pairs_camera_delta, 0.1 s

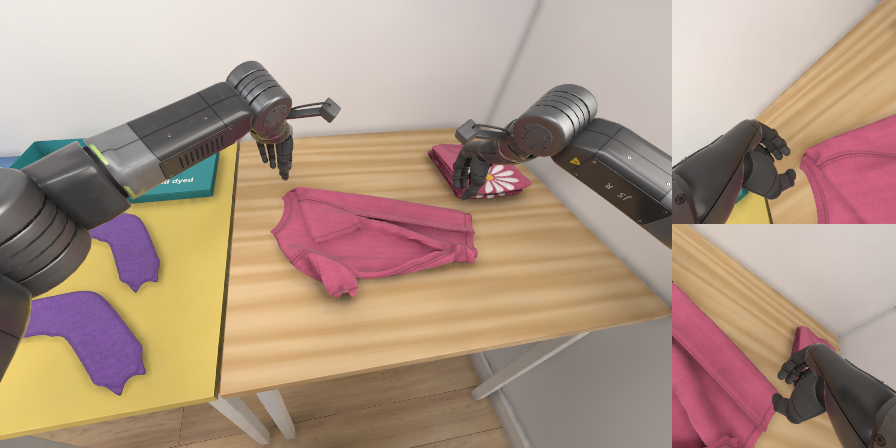R 260 -70 598, -3 71 70, -5 -70 71, 22, tips 15 31 123, 21 67 125, 4 69 125, -13 69 121, -28 70 109. L -107 -114 620, -3 70 72, 8 72 -69, 22, tips 15 -31 123, 21 -67 125, 4 -69 125, -12 -68 122, -27 -70 109. Base. Camera 477, 3 -68 -73

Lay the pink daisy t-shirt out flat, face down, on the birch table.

R: position x=+7 y=-1 z=+10 rotation rx=-2.1 ry=+3.9 rz=+4.2 grip=+4 thumb thumb_x=+0 thumb_y=-5 thumb_z=+1 index index_x=+0 index_y=+0 index_z=+1 middle middle_x=+0 middle_y=+0 middle_z=+1 ring ring_x=+0 ring_y=+0 ring_z=+0 little little_x=+0 little_y=+0 little_z=+0 | L: position x=+11 y=-3 z=+14 rotation rx=-1.2 ry=+3.2 rz=+2.8 grip=+4 thumb thumb_x=-1 thumb_y=+6 thumb_z=+2 index index_x=+0 index_y=+0 index_z=+1 middle middle_x=+0 middle_y=+1 middle_z=+1 ring ring_x=+0 ring_y=+0 ring_z=+0 little little_x=+0 little_y=+0 little_z=+0 | base forward=+0 left=+0 turn_left=+0.0
